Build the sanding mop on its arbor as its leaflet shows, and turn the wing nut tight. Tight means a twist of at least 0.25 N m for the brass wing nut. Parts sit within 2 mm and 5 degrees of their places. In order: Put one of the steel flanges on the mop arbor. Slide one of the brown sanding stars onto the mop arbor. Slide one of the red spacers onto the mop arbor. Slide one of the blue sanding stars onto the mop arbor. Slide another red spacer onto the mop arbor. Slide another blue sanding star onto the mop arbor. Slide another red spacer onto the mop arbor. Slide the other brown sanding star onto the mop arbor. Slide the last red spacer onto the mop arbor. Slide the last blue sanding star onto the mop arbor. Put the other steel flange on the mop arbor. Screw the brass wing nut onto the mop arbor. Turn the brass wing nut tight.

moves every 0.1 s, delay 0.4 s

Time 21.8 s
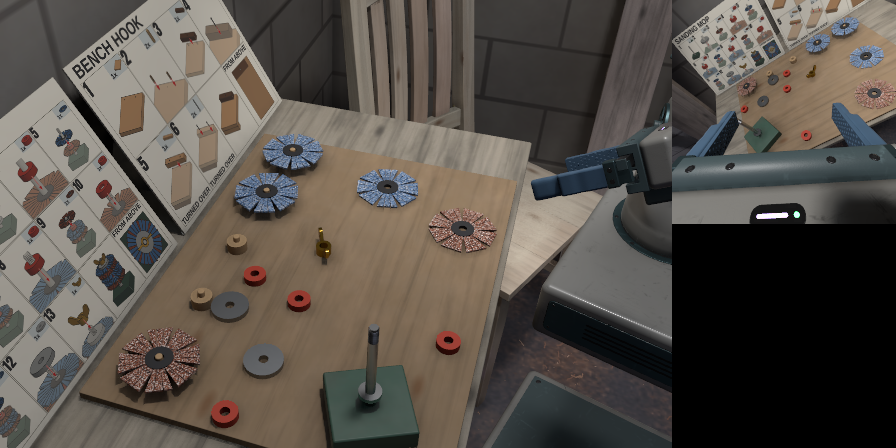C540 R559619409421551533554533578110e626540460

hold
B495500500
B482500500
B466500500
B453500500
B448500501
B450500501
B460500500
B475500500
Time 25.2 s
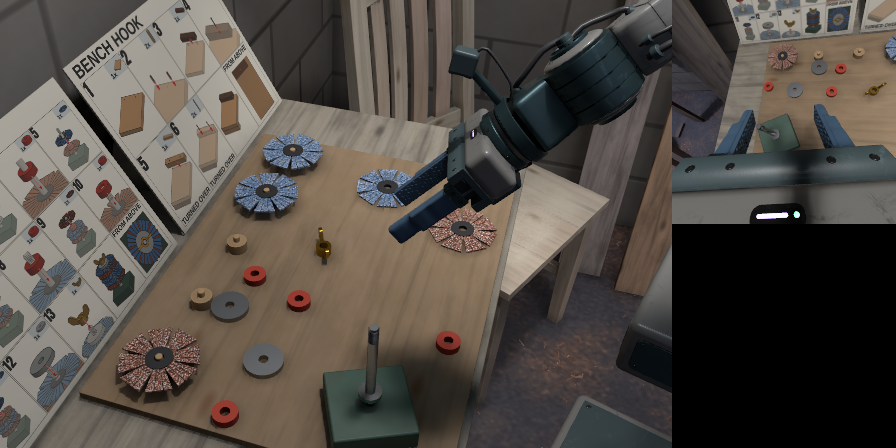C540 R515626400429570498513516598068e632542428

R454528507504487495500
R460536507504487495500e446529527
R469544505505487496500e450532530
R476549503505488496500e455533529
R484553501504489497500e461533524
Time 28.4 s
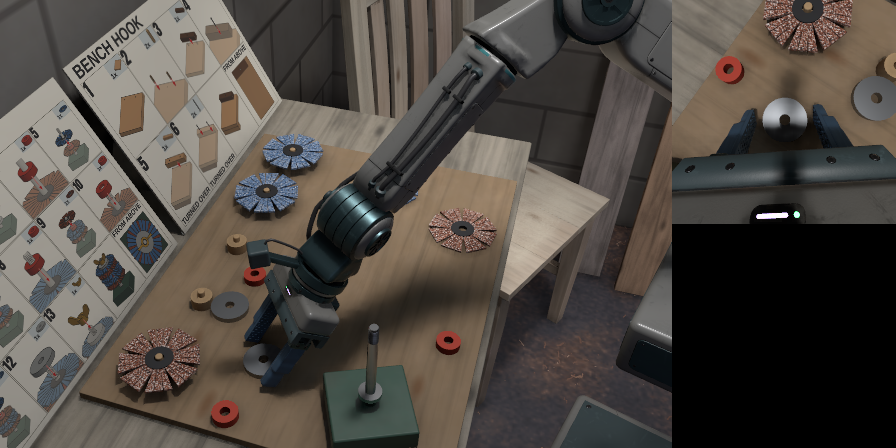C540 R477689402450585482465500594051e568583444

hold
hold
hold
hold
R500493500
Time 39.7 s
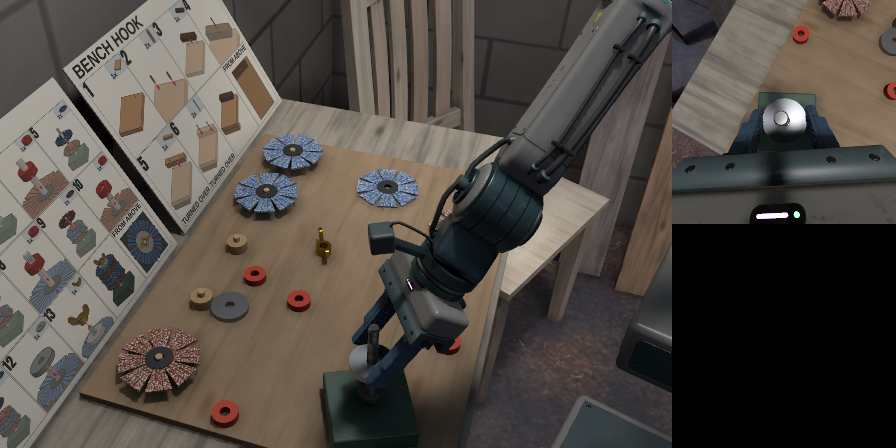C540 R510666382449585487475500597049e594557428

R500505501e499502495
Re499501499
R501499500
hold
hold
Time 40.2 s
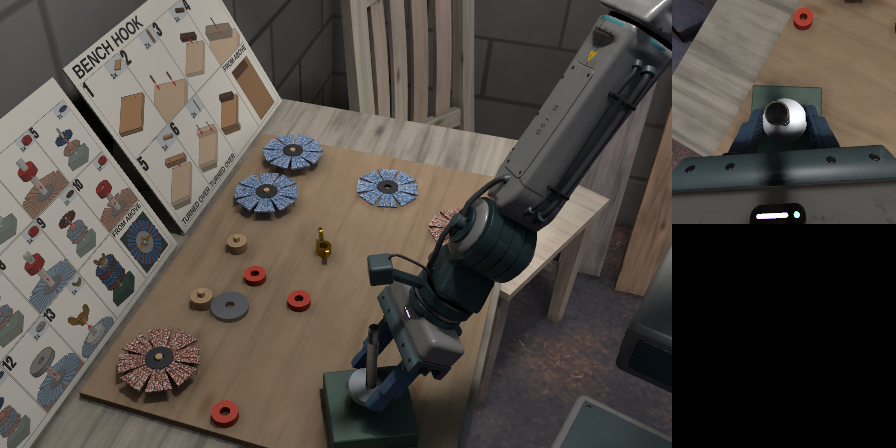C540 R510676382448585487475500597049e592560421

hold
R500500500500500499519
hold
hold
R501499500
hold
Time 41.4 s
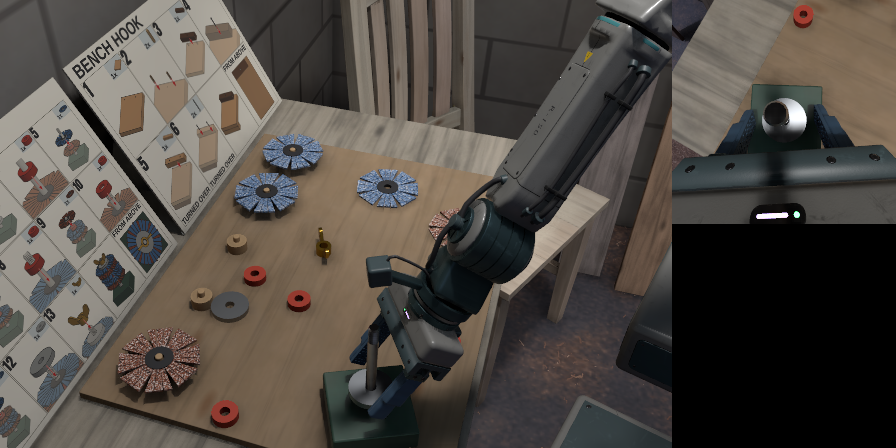C540 R510676382449585487475500597068e591561422

R509457502
R510451503
R506449504500500501500
R499451506500501501540
R483463509500501501540e507496509
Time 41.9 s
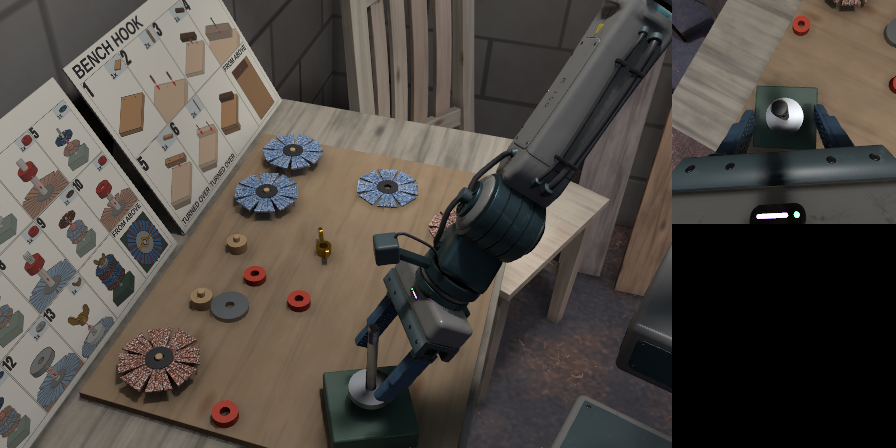C540 R512666383449585487475500597068e596556428

R466477512500502502540
R456497513500502502500
R453512512499502502500
R453521512499502502500
R453523511500502503500
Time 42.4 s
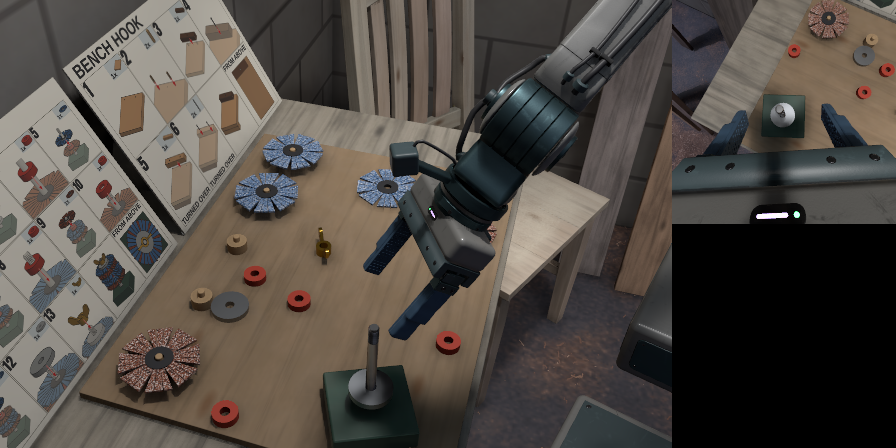C540 R512641386448584487476500597101e607549438

R454523511500502503500
R454523511500502503500
R454524511500501503500
R455525510499501503500
R455526510499502503500
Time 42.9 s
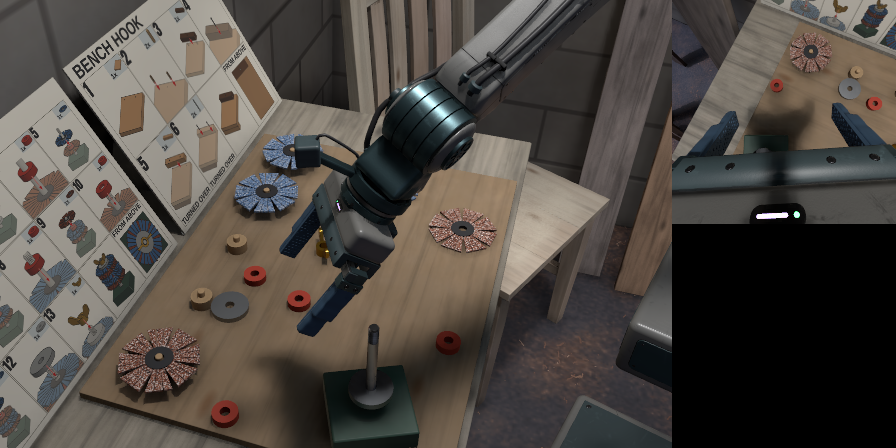C540 R488647392444582489480500598110e589560439

R456526510500502503500
R462526508500501503500
R469524507500501503500
R480519505
R489513502
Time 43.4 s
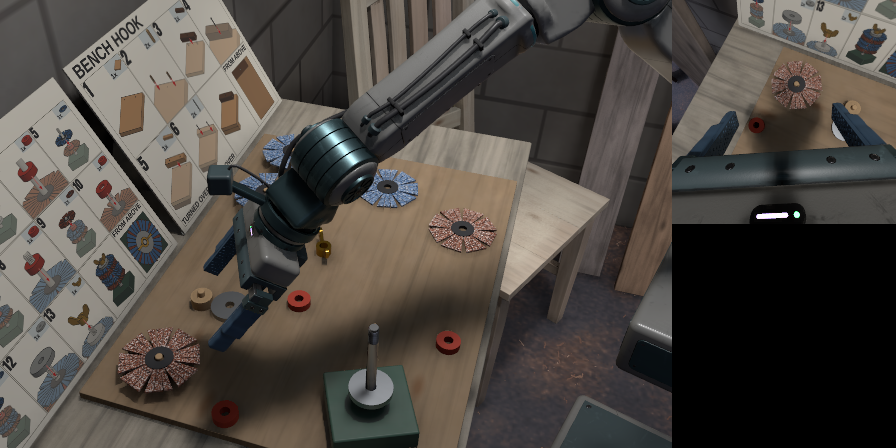C540 R464660398441580490483500599110e572578440

R496506501
R499502500
R500500500
hold
R500500500
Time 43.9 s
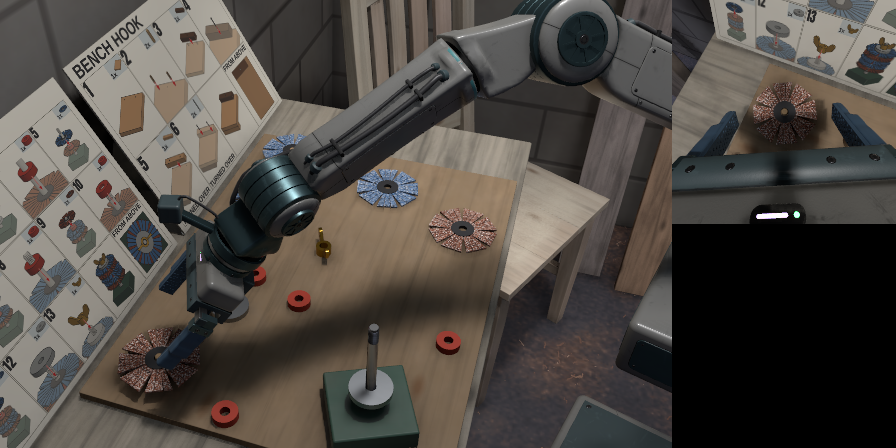C540 R450671401439578491485500599110e562594439

R498502499
R496506499
R494511498
R492515497499500501500
R493516497
R495517499
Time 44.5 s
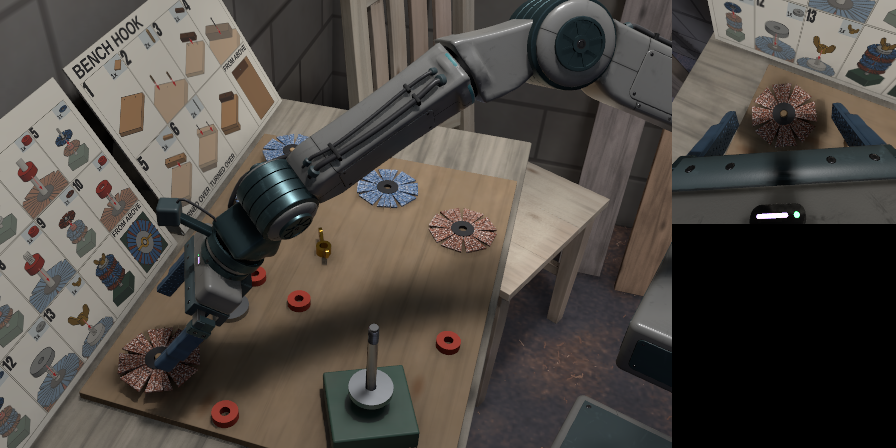C540 R449672401438578491485500599110e562595439

R497516500
R499516500
R500512500
R501509500
hold
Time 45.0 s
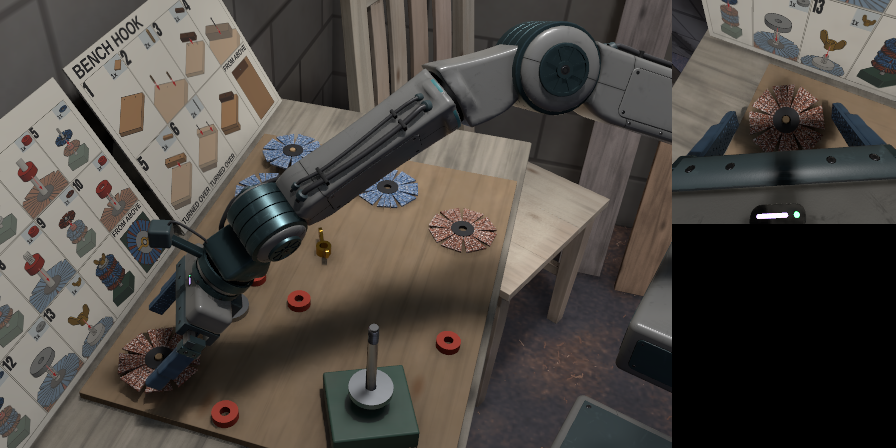C540 R446680400438578490485500599110e559602437

R500502500
hold
R500500500500500500460
R500499500500500500460
R500499500500500500460
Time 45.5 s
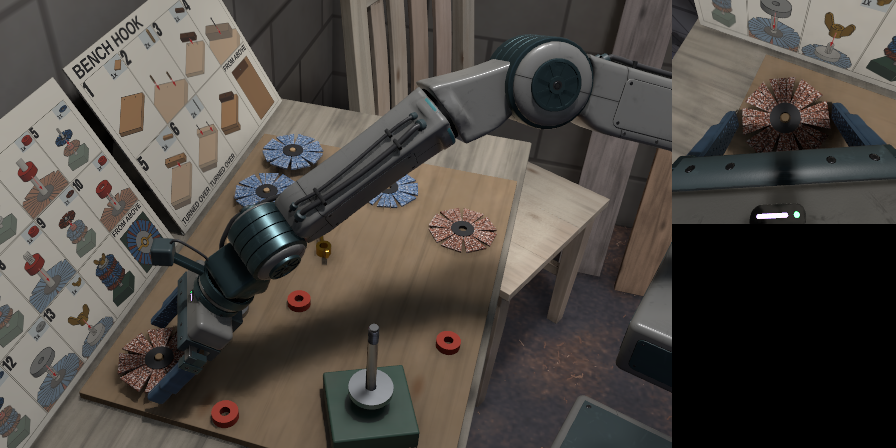C540 R445686400438577490485500599110e557605436

R500499500500500500490
R501500500500500500490
R501500500500500500490
hold
hold
hold
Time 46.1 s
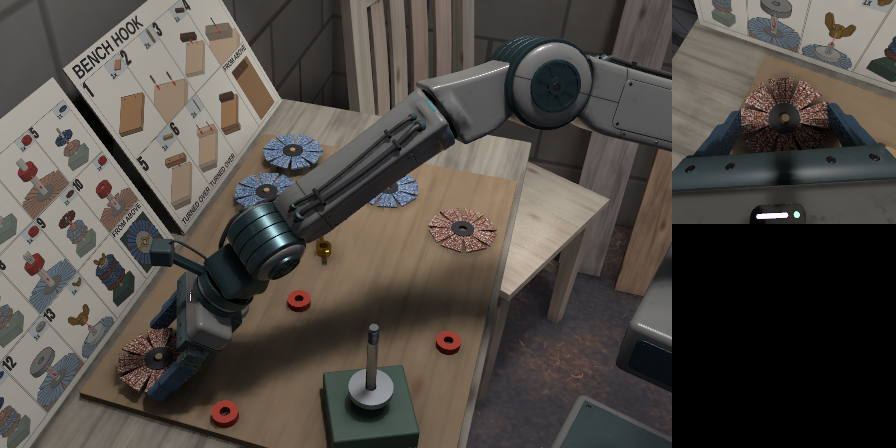C540 R445686400438578490485500599099e557605436

hold
R500494500
R501486500
R505476499
R511468498
R518461496500501500500
R525458495
R529457493
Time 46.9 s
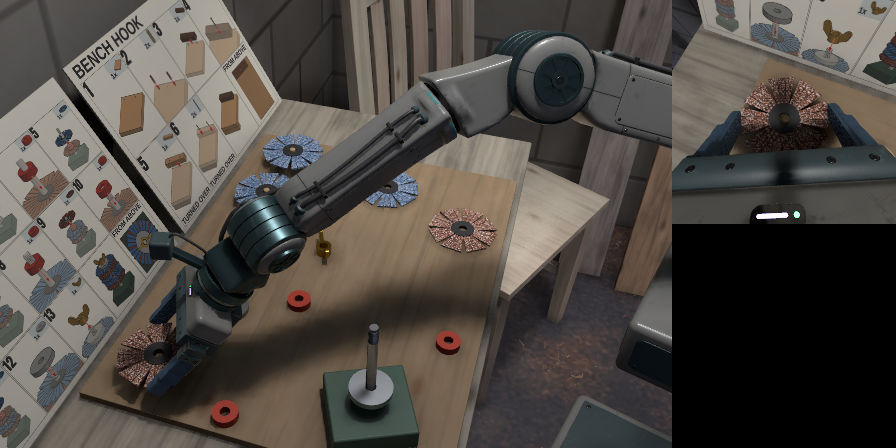C540 R446682399438578490485500599099e558603436

R531459492
R535464491500501499500
R539468490
R543474489
R546480488
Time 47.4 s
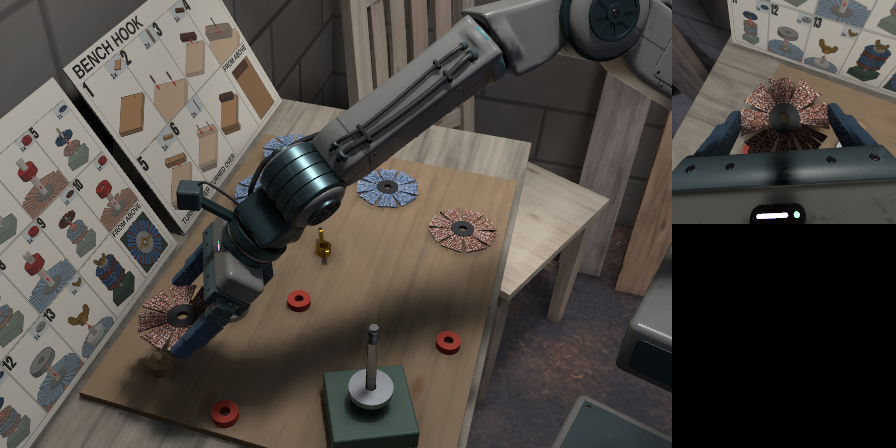C540 R457661396437577491485500599099e567584437

R548487486
R549491485500501500500
R550493486
R549494487
R544498489
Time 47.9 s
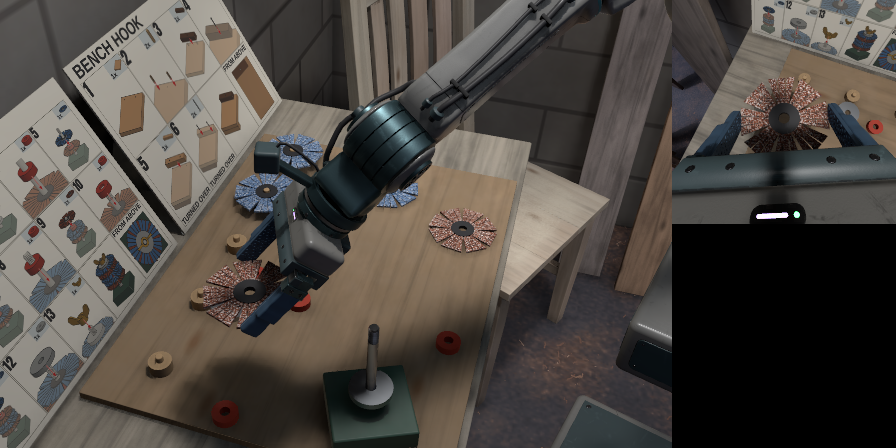C540 R479647391437577491486500599099e584564435

R537501490
R527504492
R517505495e511496493
R508504498
hold
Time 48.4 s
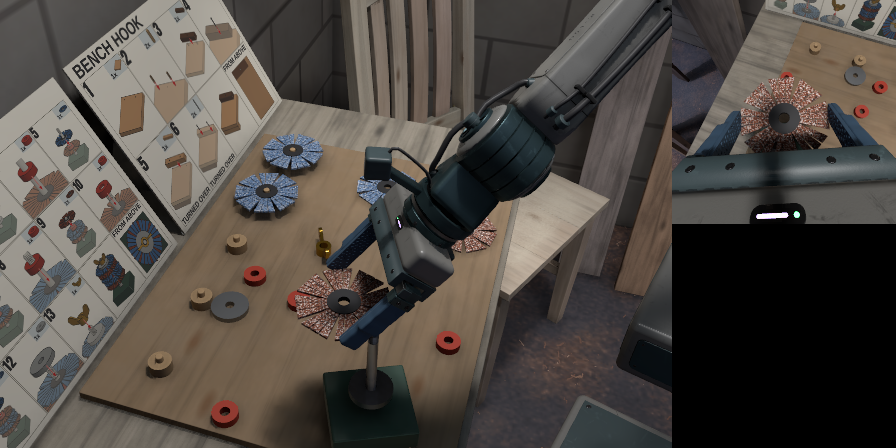C540 R504644384437577492487500599099e603552429

hold
hold
R500502500
R501505501
R501507501
R501507500
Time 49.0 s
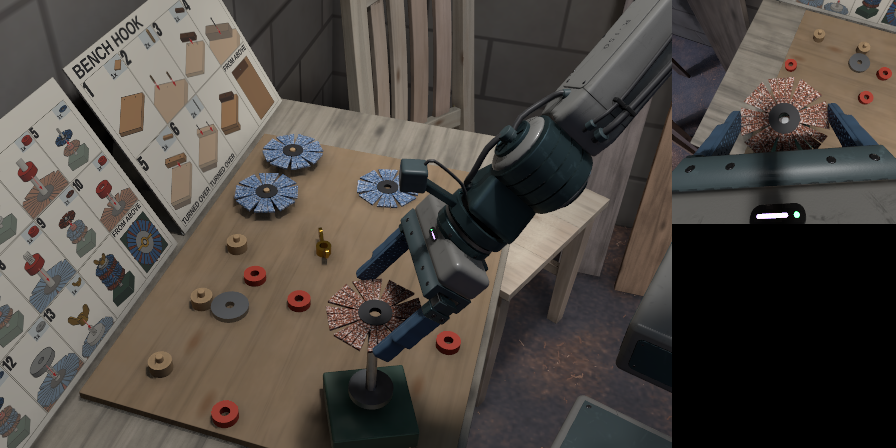C540 R511645382437577492487500599099e609549427

R500510500
R500513500
R500514500
R501515500
R501518500
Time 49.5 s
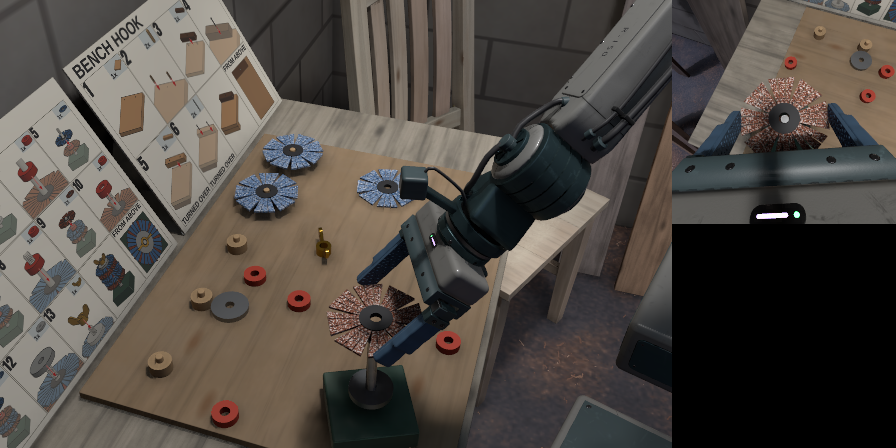C540 R511648382437577492487500599099e608550426

R501523500500500499500
R501527500
R501529500
R502527500e490510483
R502525500e489510488
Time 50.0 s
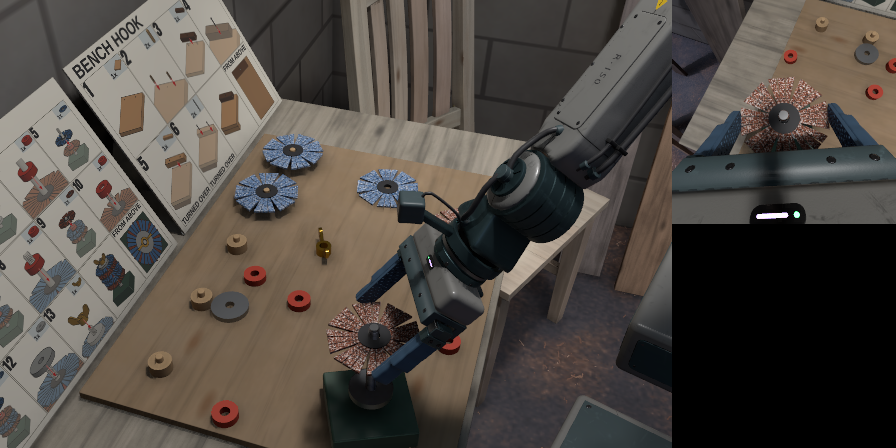C540 R511656382437577492487500599099e605552422

R502519500e489508496
R502512500e492505501
R502505500499500500500e496502501
Re499501500
R502500500
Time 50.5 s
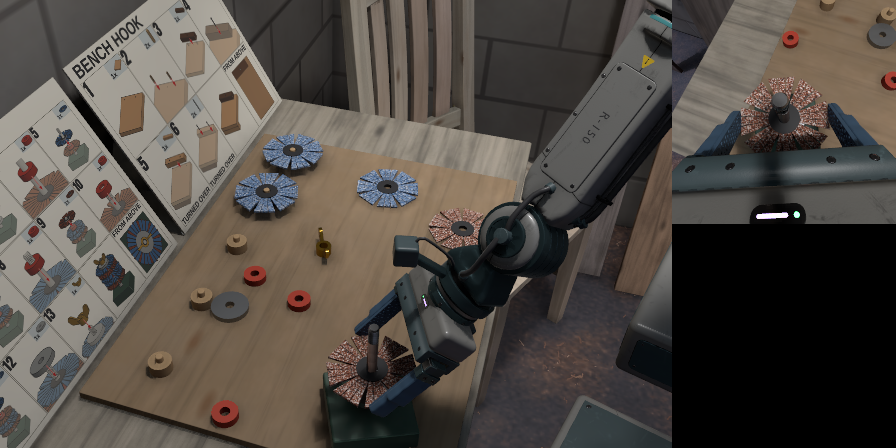C540 R511670382437577492487500599099e599557414

hold
R502500500500500499514
hold
hold
hold
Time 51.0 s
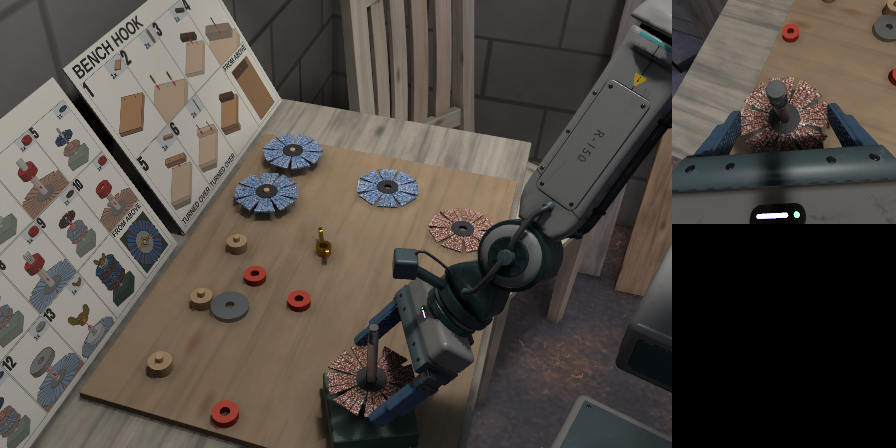C540 R511673382437577492488500599099e597559414

hold
hold
R503495501
R508489502
R517481504
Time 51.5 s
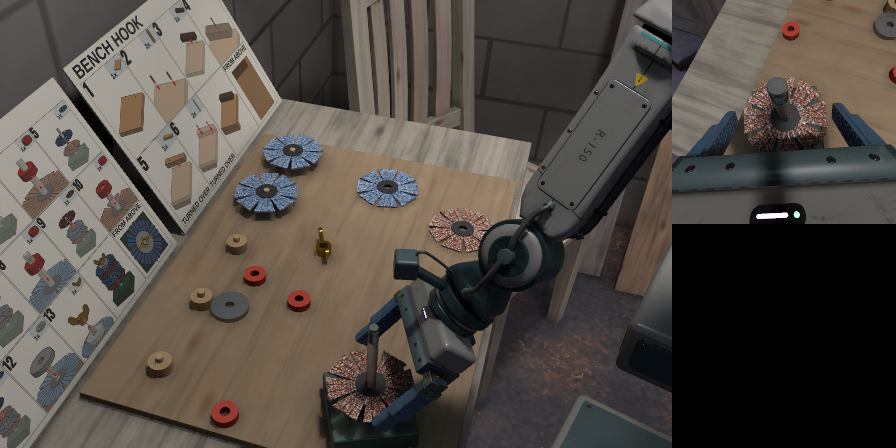C540 R511673382438578492488500599110e597559414

R524479510500500499500
R530487522501500496500
R534500533501500493460
R534509540501500492460
R533514541501500492460
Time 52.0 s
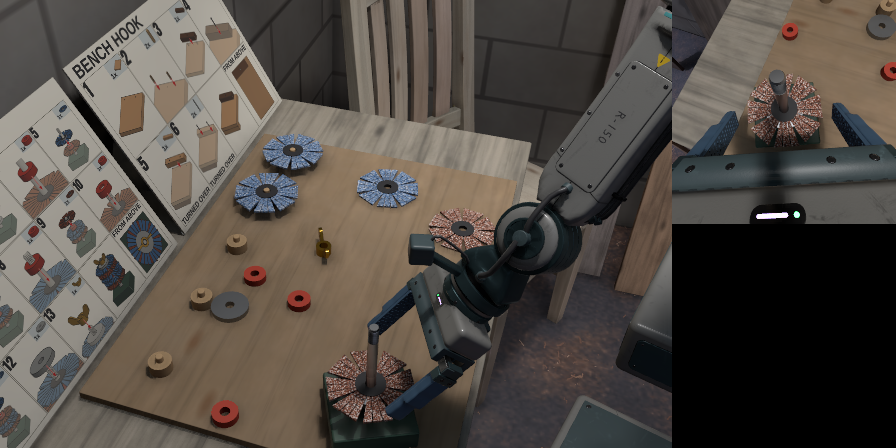C540 R516667384438578492487501599110e602555415

R529517537501500493478
R525518530501500494500
R517515522
R511511514500500498500
R505506507
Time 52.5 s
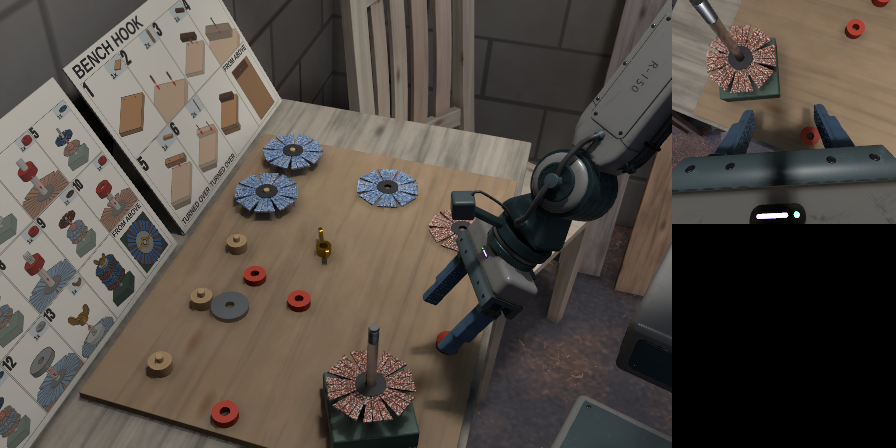C540 R533669402447585493487500599053e613548423

hold
hold
R498505500
R496510500501499500500
R494516501
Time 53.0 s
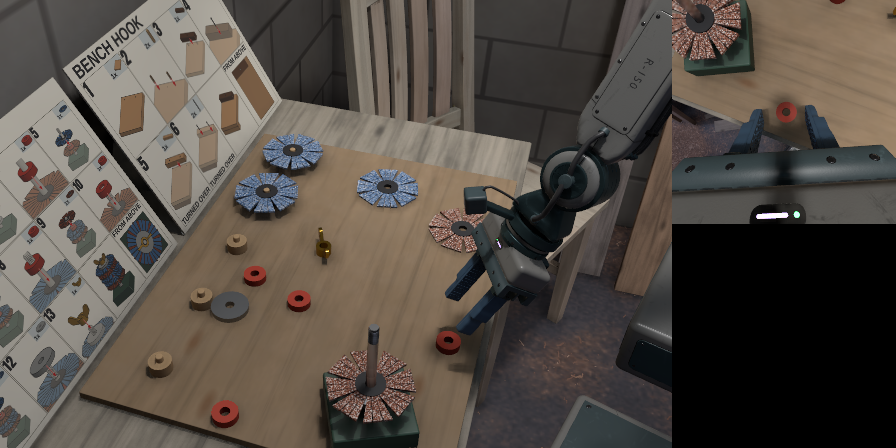C540 R540674410451587493487501599048e611548432

R494519500
R495521500
R498520500
R500516500
R500512500
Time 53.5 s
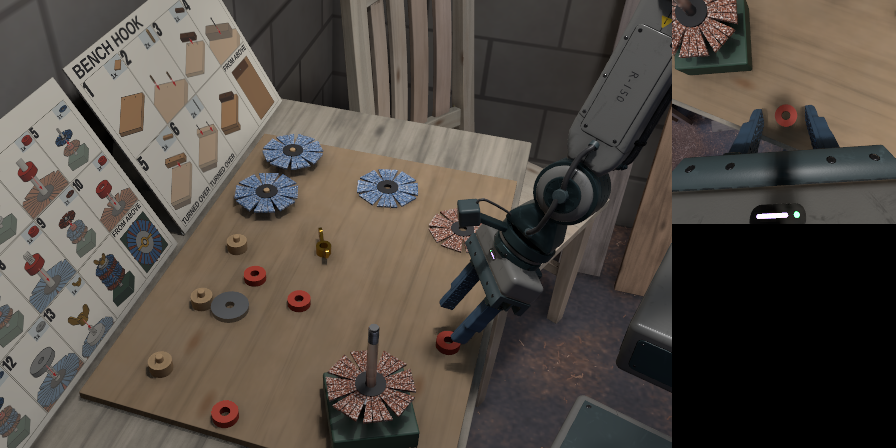C540 R538680410451587494486500599048e606550434

R500506500
R500502499
hold
R500500500500500500460
R500500501500500500460
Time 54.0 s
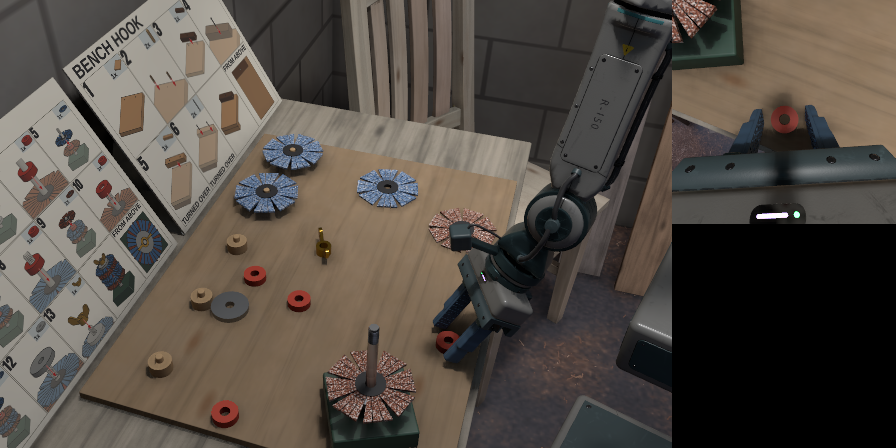C540 R537688410451587494486500599048e594556438

R500500501500500500466
hold
hold
hold
R500493500
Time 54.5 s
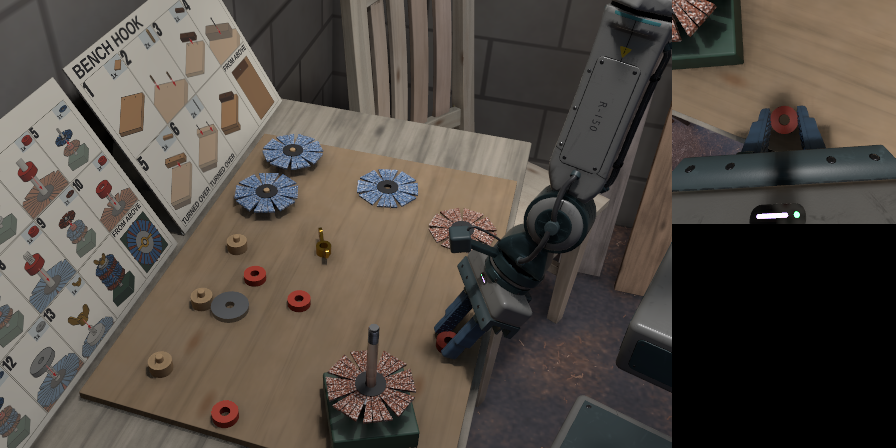C540 R537688410451587493486500599030e594557438

R499485498
R494475493
R489469489500500499500
R489472488
R490478489500500501500e518493480
R491484492e506496505
R492486495500500500500e501498516
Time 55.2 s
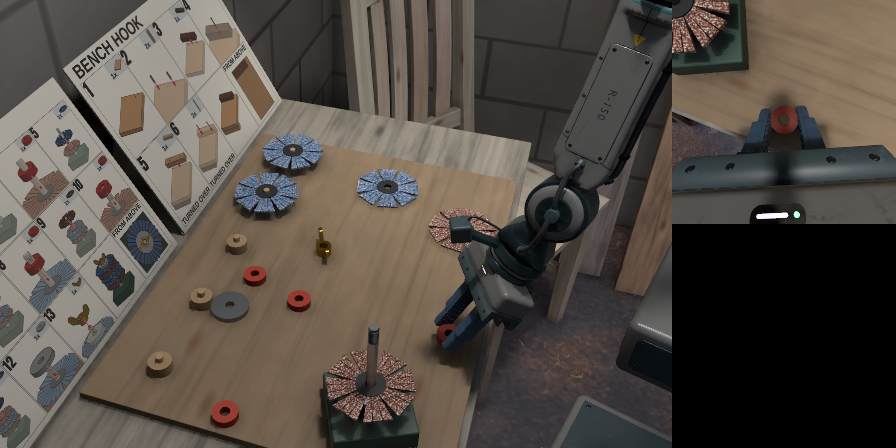C540 R536683409451587494486500599030e600553435

R494486494e502498516
R495486493
R490479490
R483466484
R478458477
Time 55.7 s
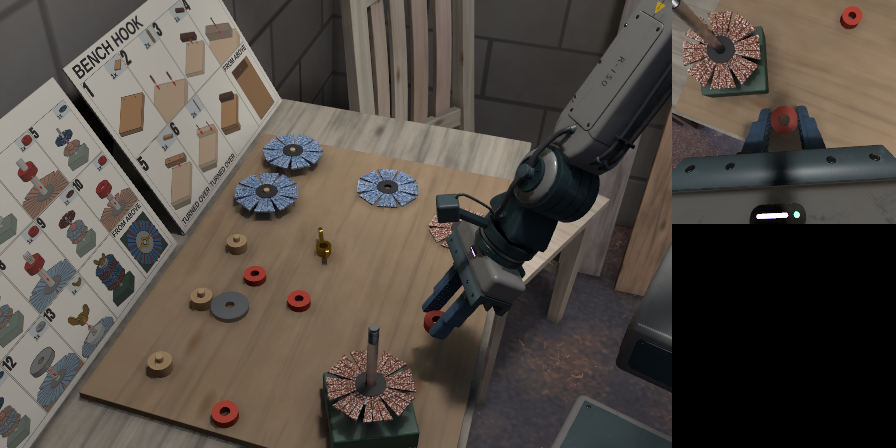C540 R531671404451587494486500599030e608549429

R476458474
R474466472
R472477471
R475489475
R482499482
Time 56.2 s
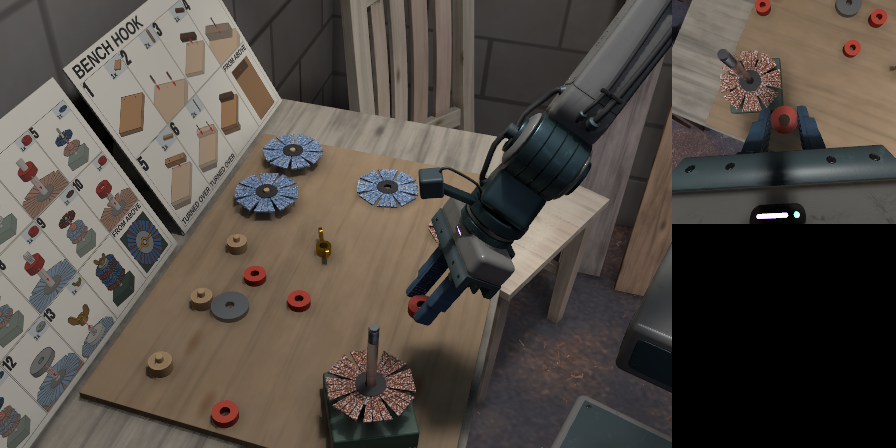C540 R524657397452587493486500599030e609548436

R490502490
hold
hold
hold
hold
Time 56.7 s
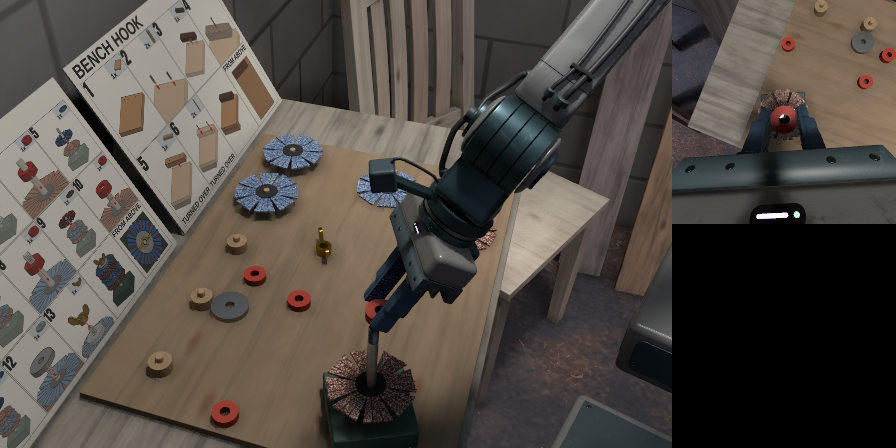C540 R511647383452588493486500599030e601553435

R500502500
R500504501
R500506501
R500507500
R501510500
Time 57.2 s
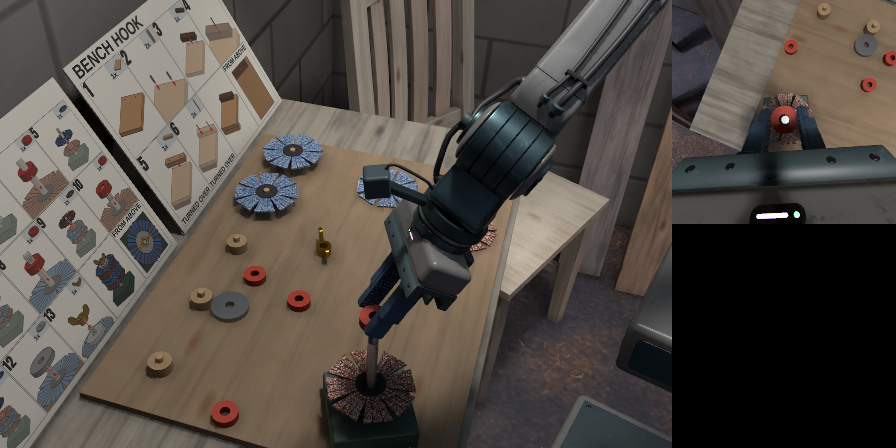C540 R510647382452587493486500599030e600553434

R501512500
R500514501
R500514500
R500517500
R500520500
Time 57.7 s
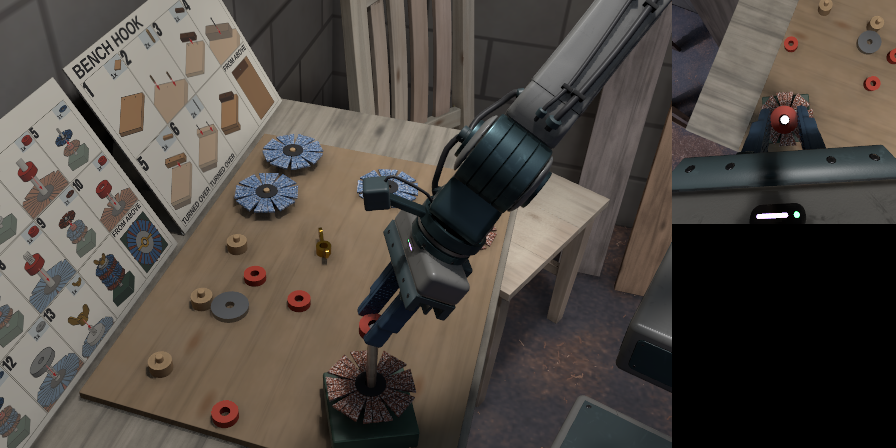C540 R510651382452587493486500599030e599554434

R500525500
R501526500
R500525500
R500522500
R501517500
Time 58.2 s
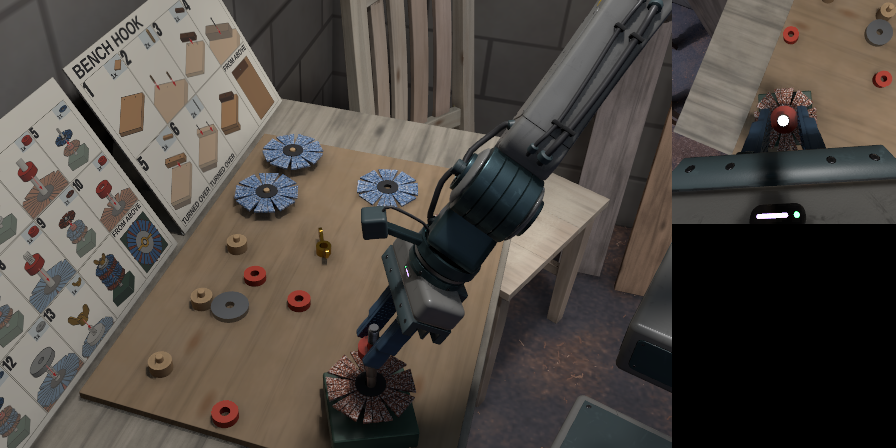C540 R510661382452587493486500599030e595556431

R500512500
R500505500
hold
hold
R500501501500500500518
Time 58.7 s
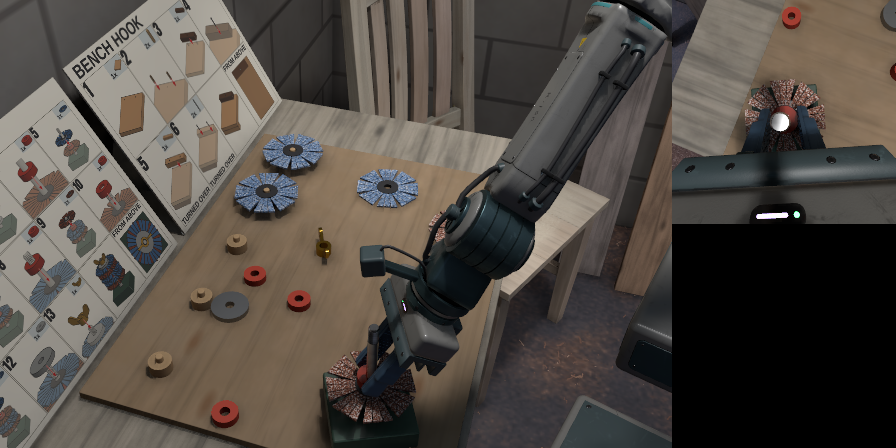C540 R510672382452587493486500599030e590560427

hold
hold
hold
hold
hold
R504495500
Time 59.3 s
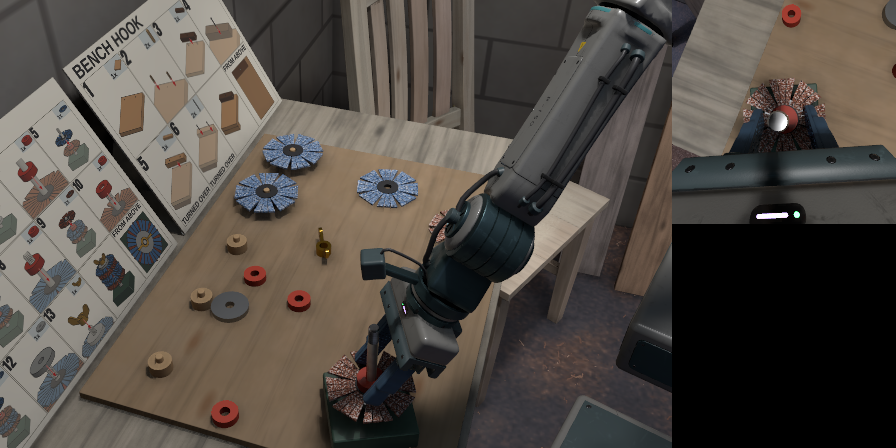C540 R510673383452587493486500599048e590561426

R509489502500500500540
R515480507500501500540
R519476515500503500540
R516484531500508500522
R511495546500513500500
R505503553500516500500
R504505555500517500500
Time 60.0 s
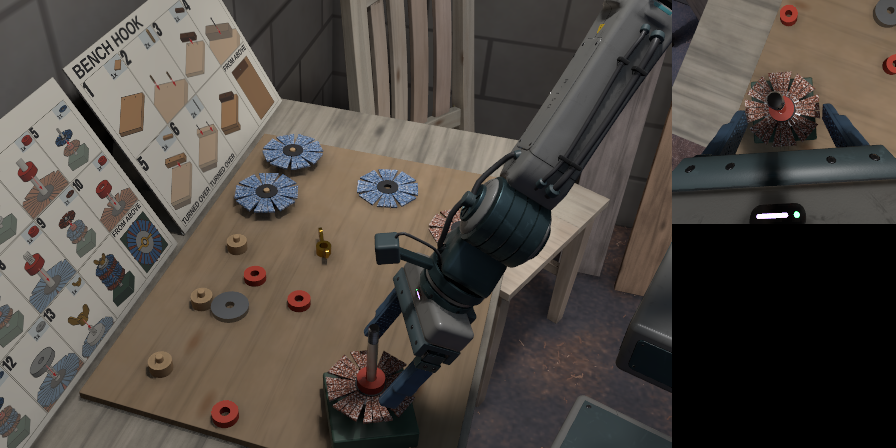C540 R515667384451587494487500599102e594558428

R504506556500516500500
R504507556500516500500
R504507555500516500500
R503506555501516500500
R504505555501515500500e499500506
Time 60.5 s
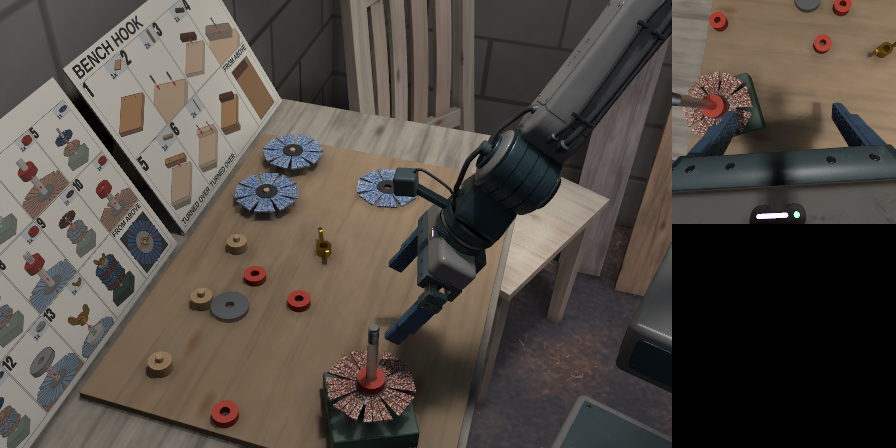C540 R519666410451587506513500599110e603551432

R504505555500515500500e498501507
R504505555500514500500e497502509
R505506555500514500500
R505506555500514500500
R504506555500514500500
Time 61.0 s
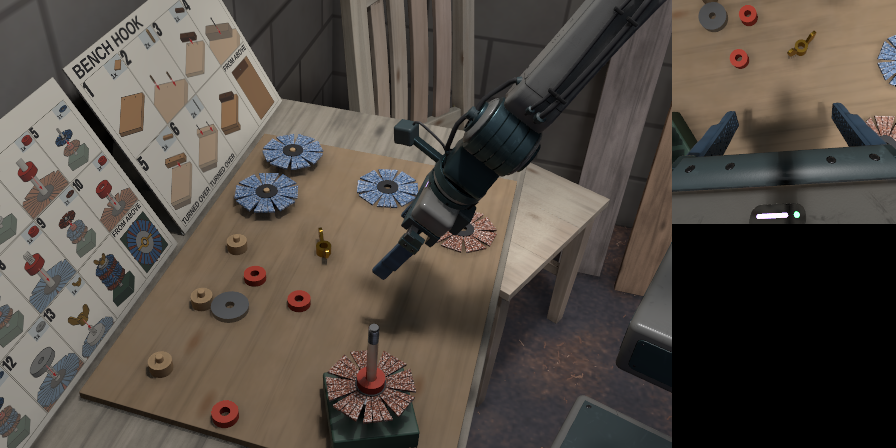C540 R521669439455587520540500592110e604551436

R504505555501514500500
R504505554501513500500
R504504549500511500500
R504504543500510500500
R503502531500507500500
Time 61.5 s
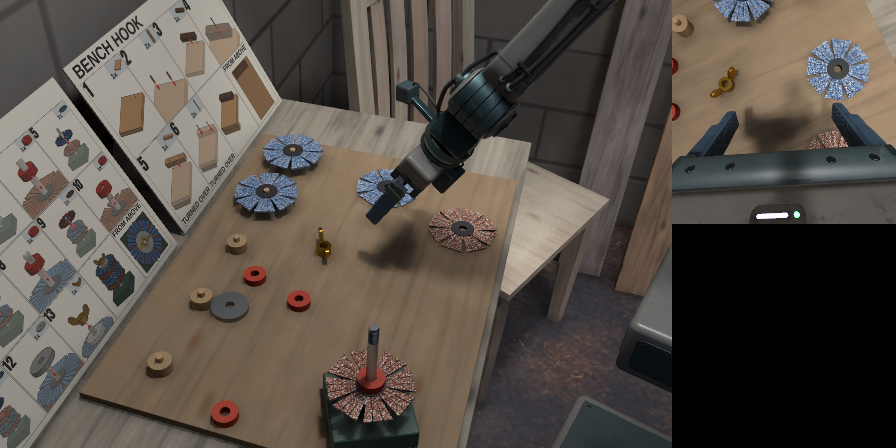C540 R523673469461587530562501578110e602552443

R502502519500505500500
R500500509
hold
hold
hold
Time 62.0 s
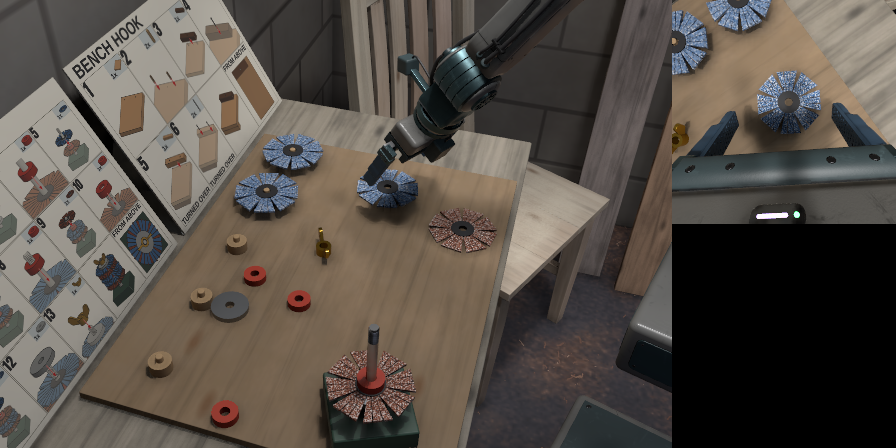C540 R525675491467587537575500566110e598555451

R499503501
R497506504
R495511507
R493515508501499500500
R494517507
R496517504
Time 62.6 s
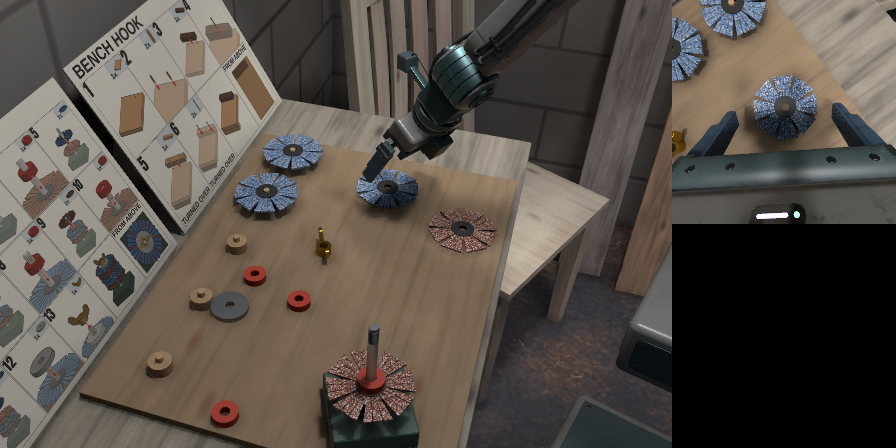C540 R525675492468587537576500565110e597556452

R498516503
R498516501
R499513500
R500509500
R501504500
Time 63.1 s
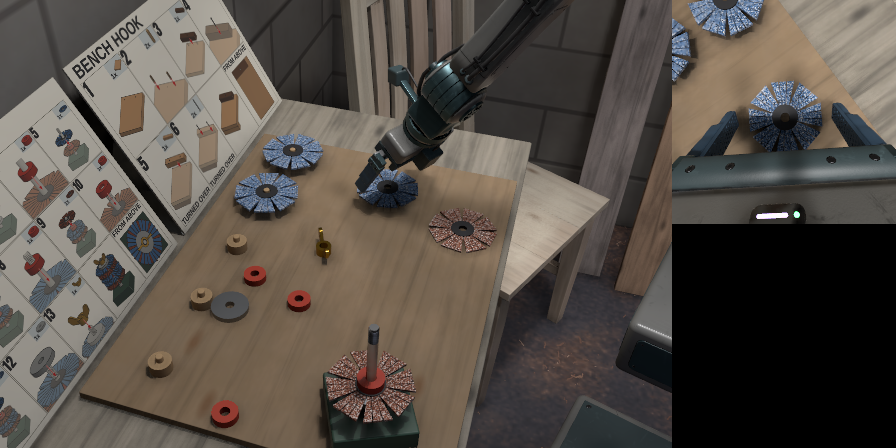C540 R522683495468587538576500566110e590561452

hold
R500500500
R500500500500500500460
R500500500500500500460
R500500500500500500460
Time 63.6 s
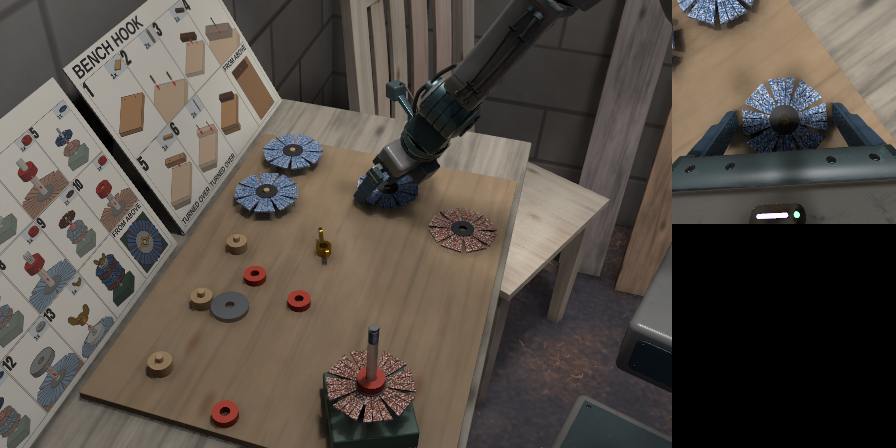C540 R521689496467587538575500566110e584565447

R500500501500500500490
R500500501500500500490
R500500500500500500490
hold
hold
